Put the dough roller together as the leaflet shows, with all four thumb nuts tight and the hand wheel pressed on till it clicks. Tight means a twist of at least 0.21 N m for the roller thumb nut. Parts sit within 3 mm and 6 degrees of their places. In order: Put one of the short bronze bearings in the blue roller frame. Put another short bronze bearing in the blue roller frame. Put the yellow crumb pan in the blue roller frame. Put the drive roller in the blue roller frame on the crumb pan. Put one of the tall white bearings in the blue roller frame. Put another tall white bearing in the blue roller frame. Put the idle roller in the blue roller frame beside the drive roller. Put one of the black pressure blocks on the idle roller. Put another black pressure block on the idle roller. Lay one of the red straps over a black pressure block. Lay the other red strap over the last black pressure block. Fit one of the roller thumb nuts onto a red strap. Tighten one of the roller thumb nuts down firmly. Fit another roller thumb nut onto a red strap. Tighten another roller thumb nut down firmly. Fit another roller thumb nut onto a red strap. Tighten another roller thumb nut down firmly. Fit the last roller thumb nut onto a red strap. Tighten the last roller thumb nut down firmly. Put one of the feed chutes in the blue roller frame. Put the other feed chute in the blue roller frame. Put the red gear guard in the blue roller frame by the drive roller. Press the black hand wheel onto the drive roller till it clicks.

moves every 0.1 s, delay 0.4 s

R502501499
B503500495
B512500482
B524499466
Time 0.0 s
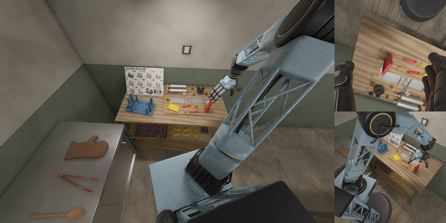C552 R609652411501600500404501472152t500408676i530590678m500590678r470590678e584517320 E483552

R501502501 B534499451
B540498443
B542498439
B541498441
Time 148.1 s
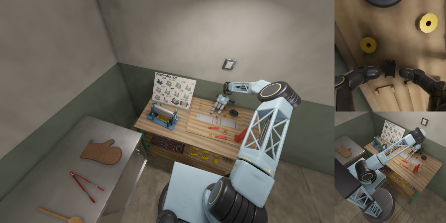C552 R636722440500600499439500421034t500470658i530625657m500528660r470619662e631591342 E517552

Rt500503500m500495500
Rt500503500m500495500
Rt500504500m500495500
Rt500504500m500495500
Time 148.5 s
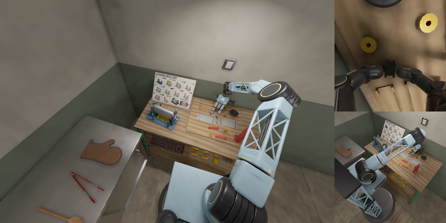C552 R636722440500600499439500421025t500474658i530625657m500523660r470619662e631591342 E517552

Rt500501499i500499501m500497498r500505495
Rt500502497i500494505m500494496r500503498
Rt500505496i500493506m500491494r500498501
R501499500i500492506r500494504
R501492499t500506498i500492506m500491497r500492506
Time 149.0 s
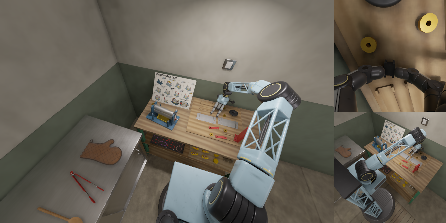C552 R636722440501600499439500421016t500477659i530625657m500517661r470619662e631591342 E517552

R496486498500501500500t500504499i500492506m500493498r500492505
R482480497500502500500t500505498i500492505m500493497r500492505
R464477496500505500500t500507497i500492505m500491496r500492505
R450477494500512500500i500492505r500492505
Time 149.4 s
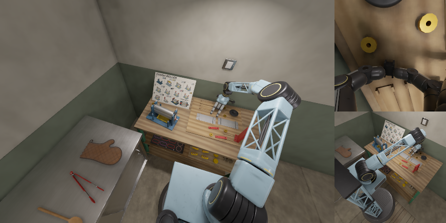C552 R636721440501600499439500421014t500478657i530618663m500515659r470616664e631591342 E517552

R442478493500517501500i500492505r500492505
R440479492500518501500i500492504r500494503
R440479492499516501500
R439479492499514501500i500496502m500490495r500498501
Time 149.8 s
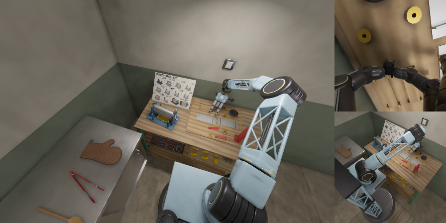C552 R628713439501600500436500423014t500478658i530608669m500515660r470607670e628582341 E517552

R439480493499514500500i500496501r500497501
R439481492499514500500
R438481492499513501500
R439480492500513501500
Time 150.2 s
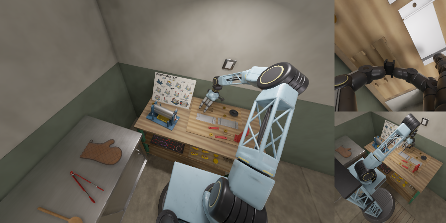C552 R602704436500600500419501442014t500478658i530598675m500515660r470598675e614567342 E517552

R440480493500513500500
R439480493499513500500
R439480493499513501500
R439480492500514501500
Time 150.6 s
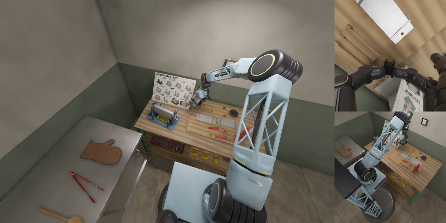C552 R575695433500600500408500460014t500478658i530594676m500515660r470595676e598556342 E517552

R440481491500514501500
R439480492499513500500
R439480493499513500500
R439480493500513501500
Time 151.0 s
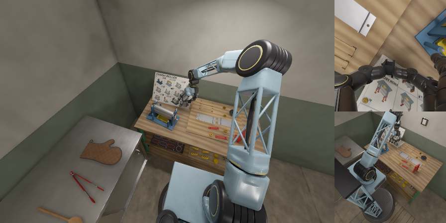C552 R549686430500600500402500479014t500478658i530594676m500515660r470595676e582548341 E517552

R439481492500514501500
R439482493500514500500
R438484492500515500500
R437490492500518501500
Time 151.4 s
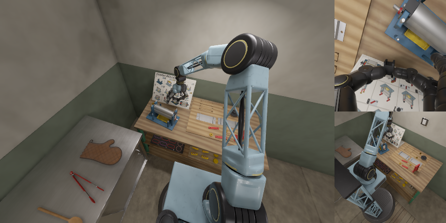C552 R522677427500600500400500500014t500478658i530594676m500515660r470595676e565543339 E517552

R441500492500519501500
R451517494500517500500
R466529496500513500500
R484529497500508501500
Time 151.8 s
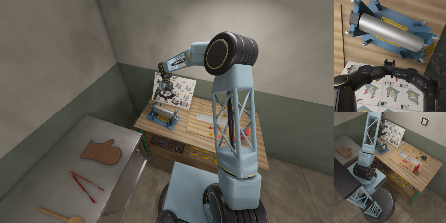C552 R495669424500600500402500522014t500478658i530594676m500515660r470595676e549541337 E517552

R497521499501504501500
R502512499
R501507500
hold
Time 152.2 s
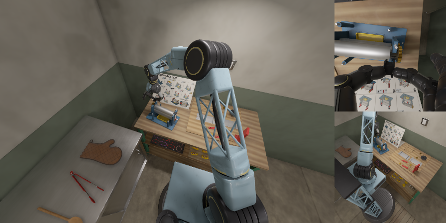C552 R473675422500600499411500546014t500478658i530594676m500515660r470595676e534546338 E517552

hold
hold
hold
hold
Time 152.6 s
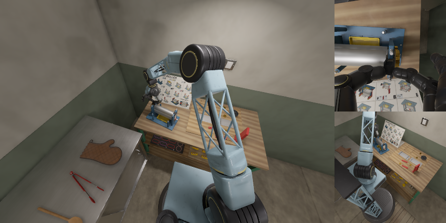C552 R472681422500600500413499549014t500478658i530594676m500515660r470595676e532549340 E517552

hold
R502500499
R502499499
hold
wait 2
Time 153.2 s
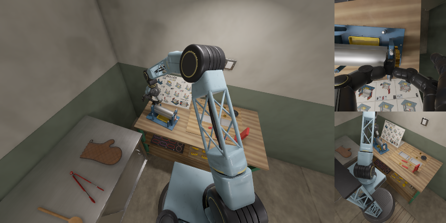C552 R472681422499600500413499549014t500478658i530594676m500515660r470595676e532549340 E517552

R501501500500500499500
R501501500498501498500
R500501500497501495500
R499501501495500492500
R497501501494500491500
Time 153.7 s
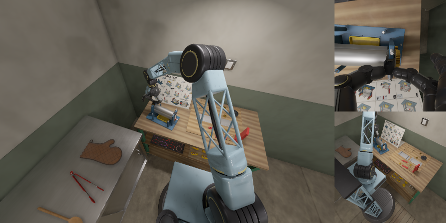C552 R472681422500600500413499549014t500478658i530594676m500515660r470595676e532549340 E517552

R498504501495500493500
R499506500497500494500
R501506500
R500506499
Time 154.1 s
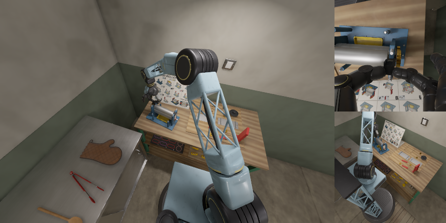C552 R471681422508600495413510549014t500478658i530594676m500515660r470595676e528552342 E517552

R501507499500500500500
R502507499
R501506500
R501506500
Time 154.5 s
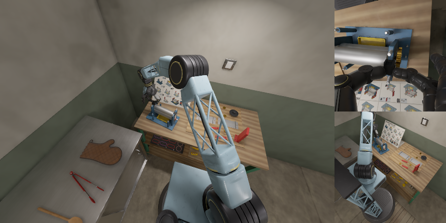C552 R471683422515598491415518549014t500478658i530594676m500515660r470595676e523558344 E517552

R502505500
R502505499
R502504499
Rt500508496m500491496r500499500
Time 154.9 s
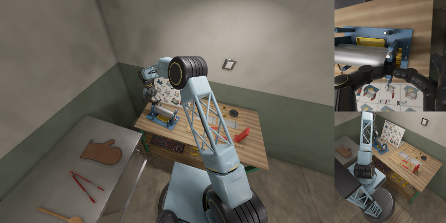C552 R471686422515598490415518549014t500478658i530594676m500515660r470595676e522560345 E517552

hold
hold
Rt500504498m500495498
R502501500t500501500m500499500
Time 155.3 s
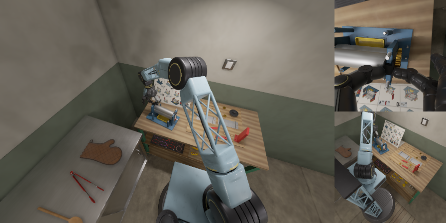C552 R471687422515598491414518549014t500478658i530594676m500515660r470595676e522560345 E517552

Rt500499500m500501500
R502499500
R502493499t500498500m500502500
R502485499500502500500m500502500
R504471499501513501500t500496499i500513493m500507500r500515492
R508461498501526501500t500494499i500522488m500510500r500520489
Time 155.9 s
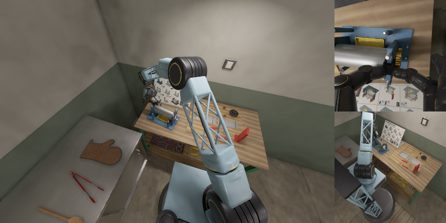C552 R471687423515598491414518549014t500477659i530594676m500515659r470594676e522560345 E517552

R517458494501537501500t500494499m500510500r500517490
R526463489501544501500t500496500i500513492r500513491
R534474485501546501500i500510492r500510492
R540486482501546501500i500508493r500508494
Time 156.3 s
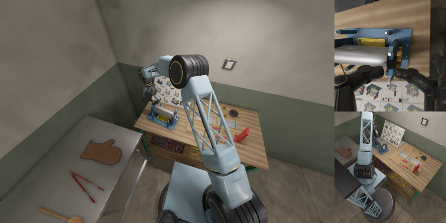C552 R471680422514599490419517555019t500475659i530597675m500518660r470597675e523557343 E517552

R548499480501546501500i500506495r500505496
R553507478501546501500r500504498
R558515475501545500500t500501500r500503498
R560520474501543500500
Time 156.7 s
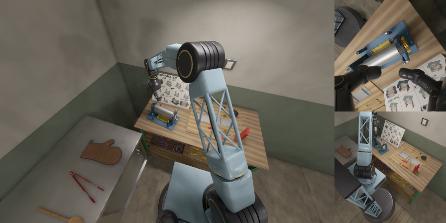C552 R481665418505599487466514593034t500470658i530619662m500527660r470618662e530543334 E517552

R560522473501542499500
R560522473501542499500
R559522473501542499500
R560522474501542499500
